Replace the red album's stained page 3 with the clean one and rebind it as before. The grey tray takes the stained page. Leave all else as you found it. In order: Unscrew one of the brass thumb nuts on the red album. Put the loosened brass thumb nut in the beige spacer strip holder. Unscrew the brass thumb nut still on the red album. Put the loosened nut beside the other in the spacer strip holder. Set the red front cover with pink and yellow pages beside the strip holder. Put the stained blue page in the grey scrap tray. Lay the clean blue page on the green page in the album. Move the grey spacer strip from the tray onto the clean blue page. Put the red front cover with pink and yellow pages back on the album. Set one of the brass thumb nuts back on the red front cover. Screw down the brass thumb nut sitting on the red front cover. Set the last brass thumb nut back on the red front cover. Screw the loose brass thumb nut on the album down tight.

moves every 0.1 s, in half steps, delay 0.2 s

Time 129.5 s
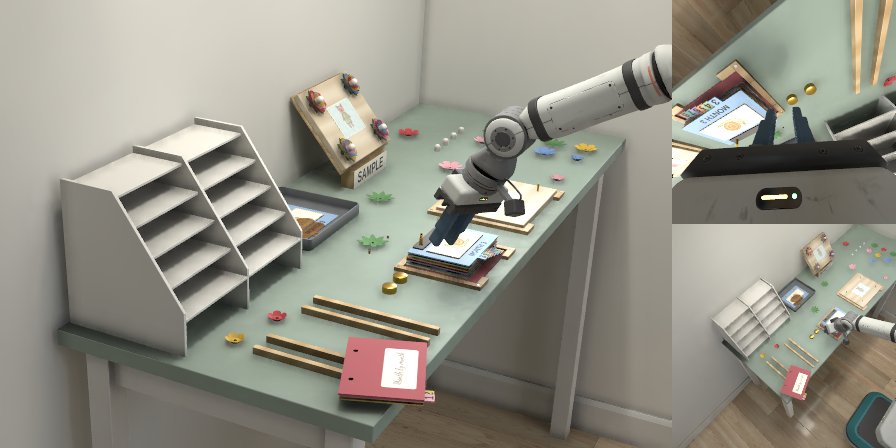C523 R549686664455586523434485426024e649593614

R495498418532452516500
R495500420532454516500
R497500430530458514500
R497500438526464512500
R497502440526466512500
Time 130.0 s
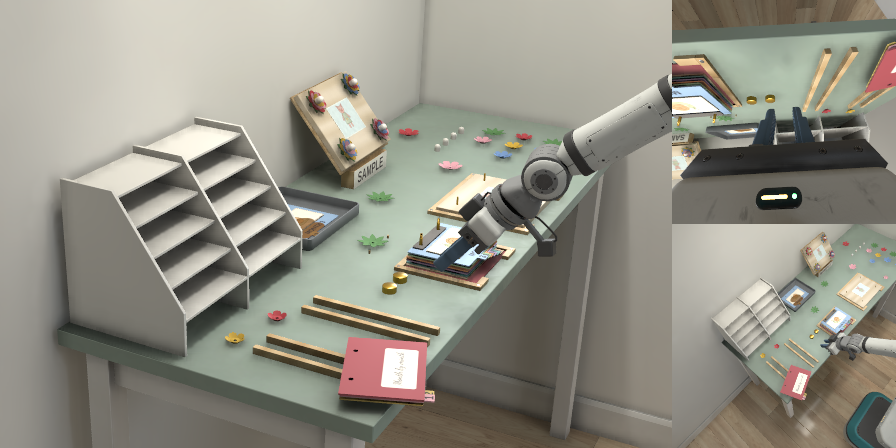C523 R548686643434572523473505404024e658590607

R495502430530464514500
R495502422536460515500
R497502418540458515500
R497502418542458515500
R497504420544462515500
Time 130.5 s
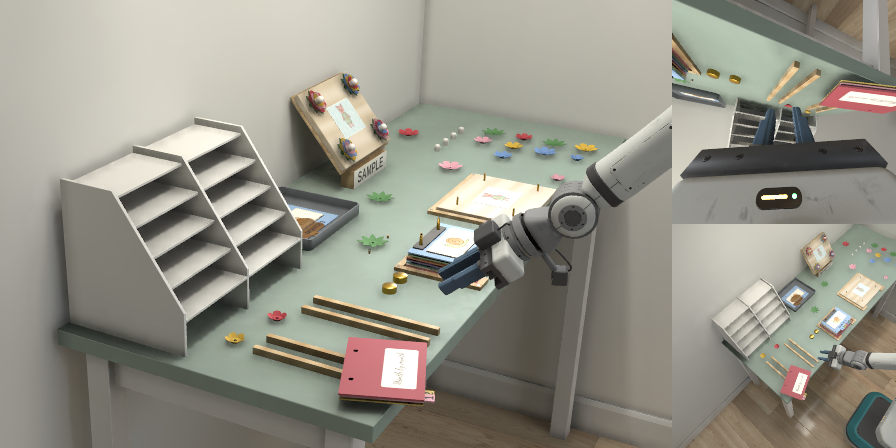C523 R546686625420557516504533406024e660589603

R497504422546464515500
R499504424550468515500
R499504426552470515500
R499506426552474515500
R499506426554478515500
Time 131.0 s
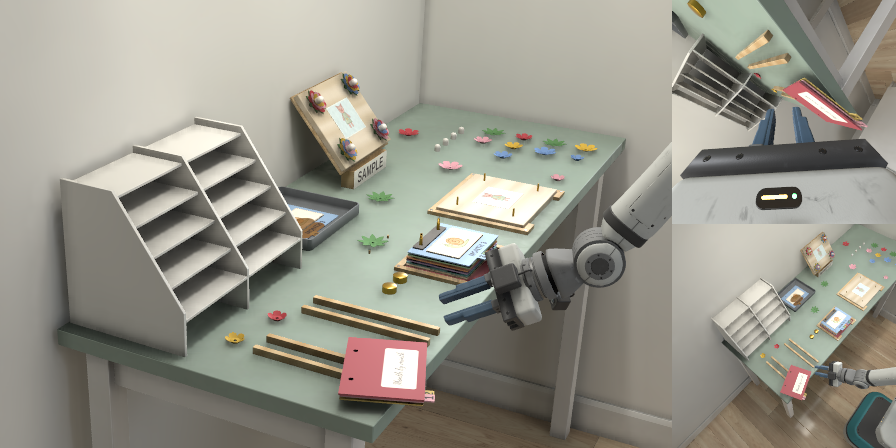C523 R546687607410541511522568430024e655590599

R501506426556482515500
R499508426556484515500
R499508432552488515500
R499506440546490513500
R501504458534494509500
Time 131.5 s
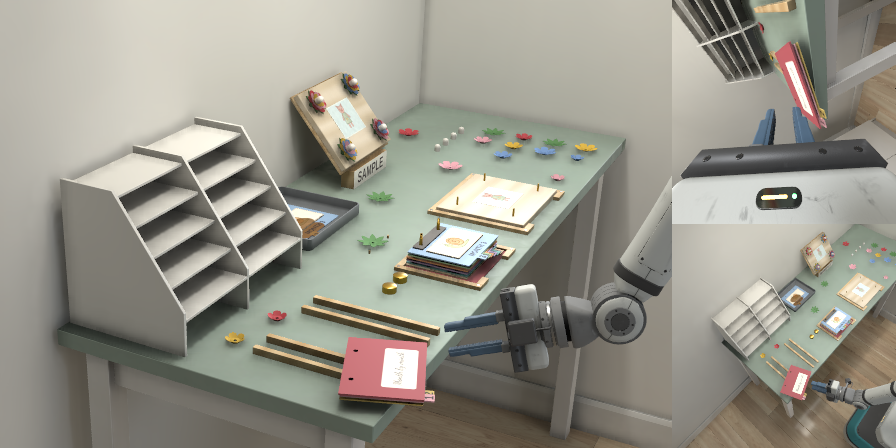C523 R545689587403524511520595476024e644594589

R502502474520496506500
R500500488510498502500
hold
hold
R500502502
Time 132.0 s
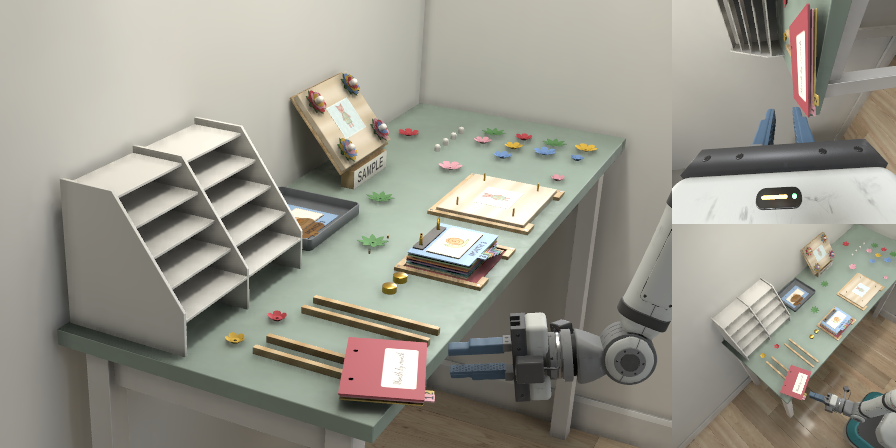C523 R545689579402515511515599499024e640597585

R500508502500500504500
R500518502500498508500
R500536502500498512500
R500550502500498516500
R498556502502498518500
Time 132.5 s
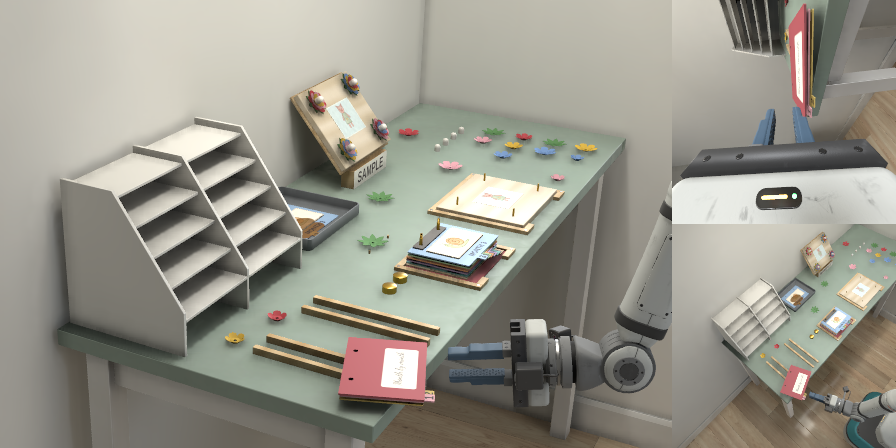C523 R545693580401510510510599499024e633600583

R494550504502498518500
R480530504500498512500
R464512505
R456500505
R456500505
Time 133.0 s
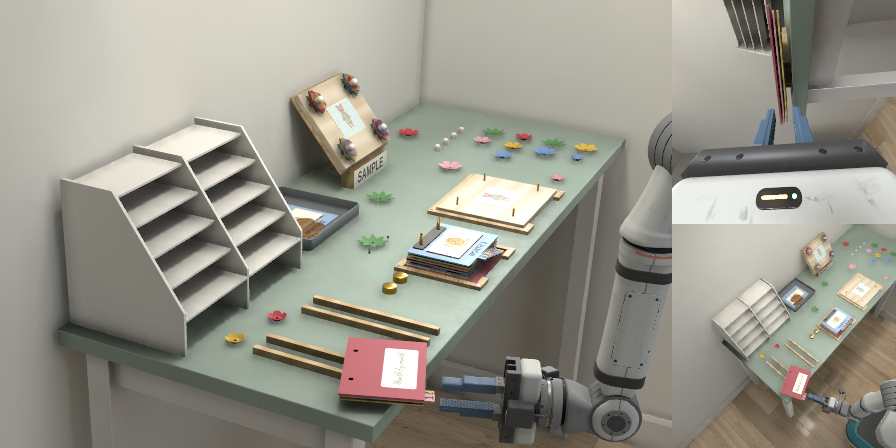C523 R541703581400499509499600500024e616613580

R460500503
R466498503
R474500502
R482500502
R490500500
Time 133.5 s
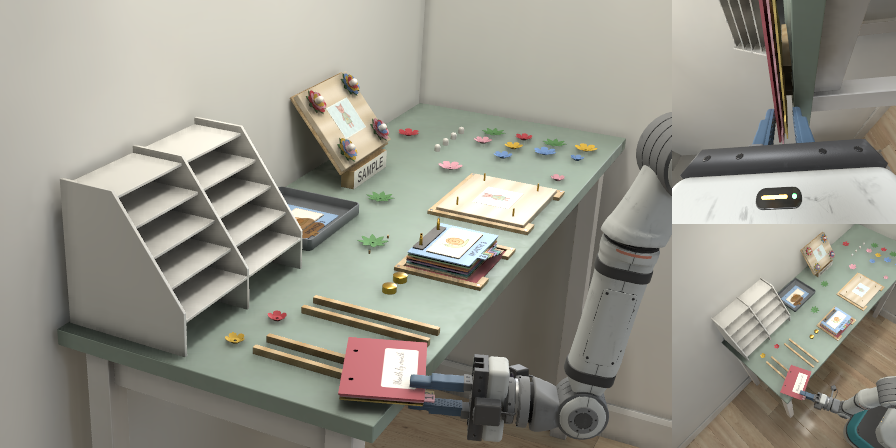C523 R531703582400499509499600500024e614615582

hold
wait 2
R500498500500500500476
hold
R500498500
hold
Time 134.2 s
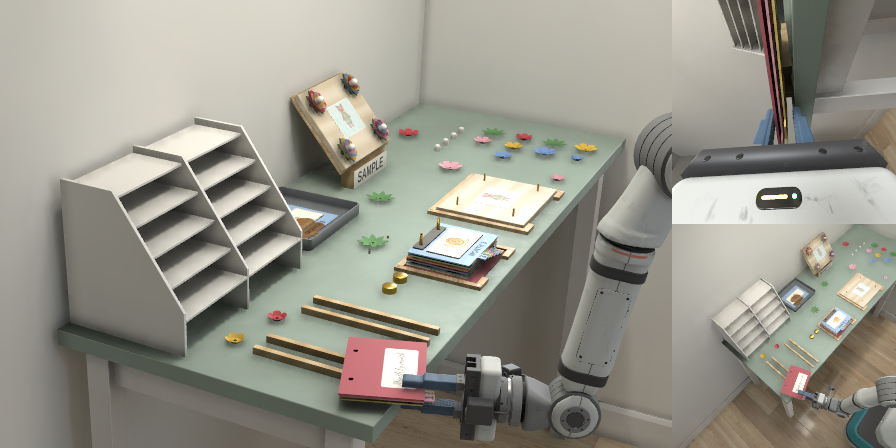C523 R530703582400499509499600500020e614615582

hold
hold
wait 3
R502492500
R502478500
R502450502
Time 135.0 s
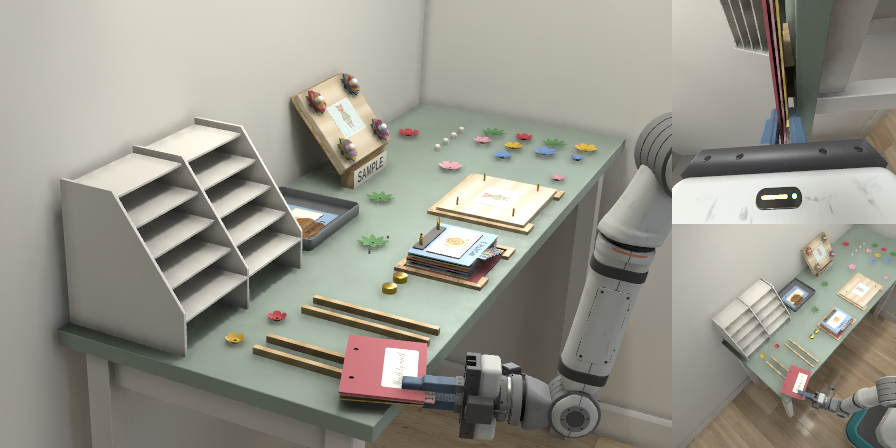C523 R530702582400499509499600500011e614615583

R502432510500502502500
R511432540500504502500
R517446572500508500500
R523470598500510500500
R528488608500510500500
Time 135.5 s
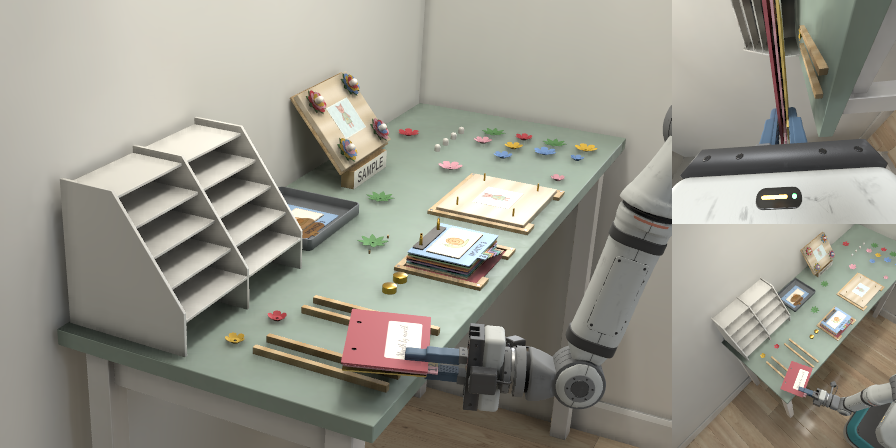C523 R531689587401499511499600500011e626604589

R530498612502512502500
R530498612502512502500
R530500612500512500500
R530500614500512500500
R530500612500512500500
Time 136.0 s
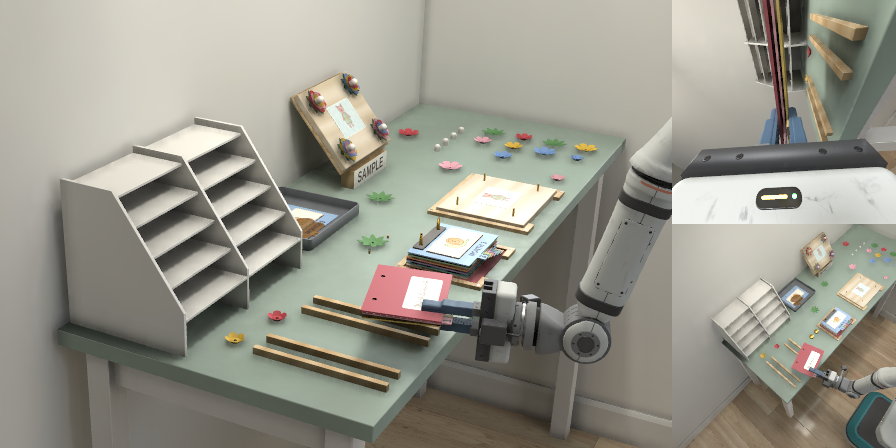C523 R539687615402499520499600501011e630601603

R530500612500512500500
R530498612500512500500
R532498612500512500500
R530498612500512502500
R530498612500512502500
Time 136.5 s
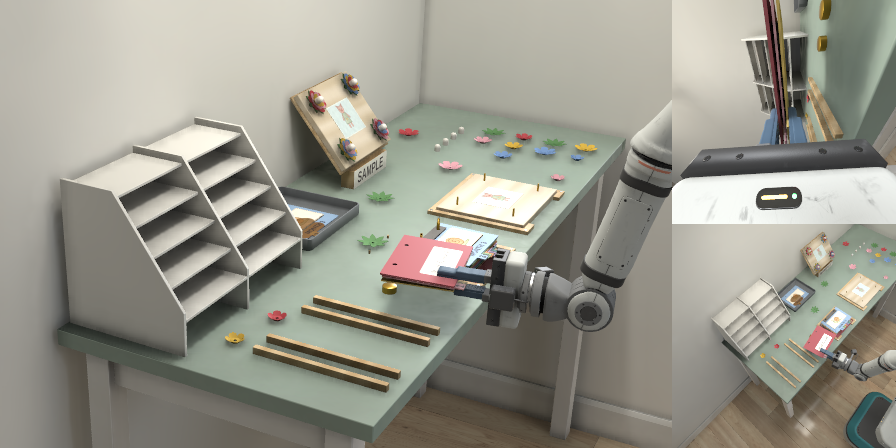C523 R548687647405499531499600500011e634601617

R530500612500512500500
R532500610500512500500
R530498602502510500500
R525500590502508500500
R519498566500508500500
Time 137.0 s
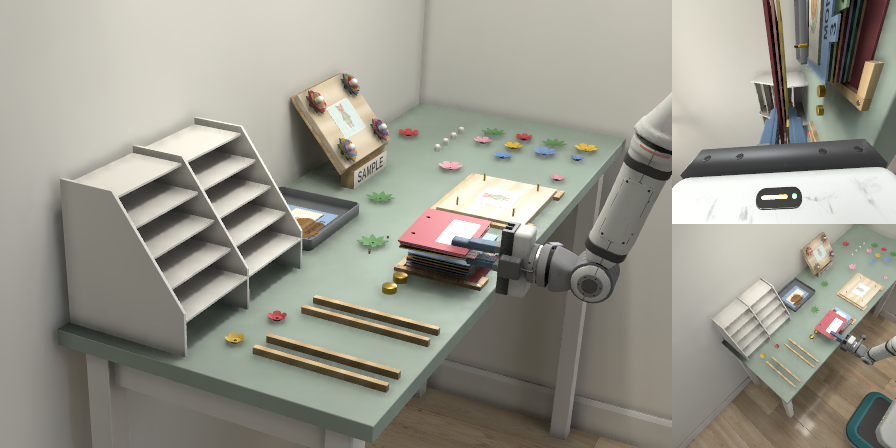C523 R556687674408499540499600500011e639602631

R511500540
R504498516
hold
hold
hold
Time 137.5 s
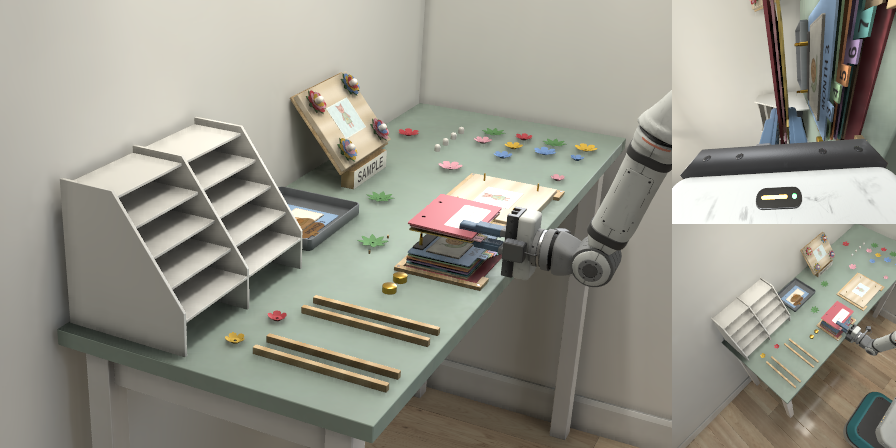C523 R559687686410499543499600500011e640603635

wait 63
R500500500
R498504502500502498500
R496510502498502496500
R496512500498502494500
R498512500498502494500
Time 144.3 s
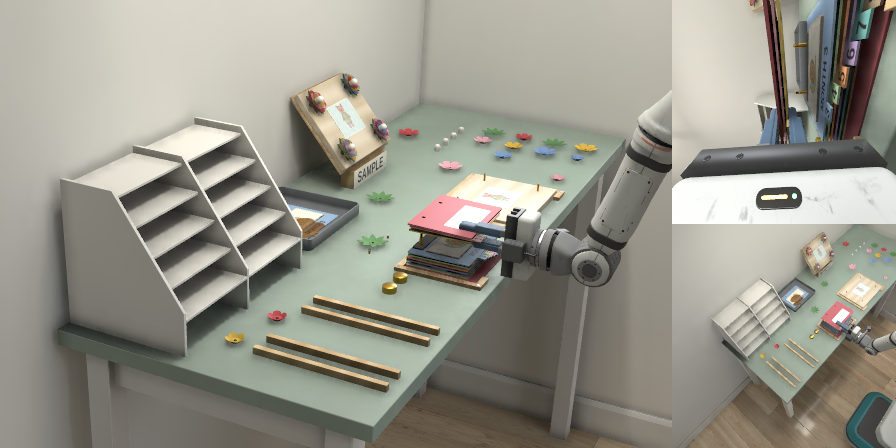C523 R559688686410501544501600499011e640603635

R500510500
R500512500498500498500
R500512500498500496500
R500510500
R500510500500500496500
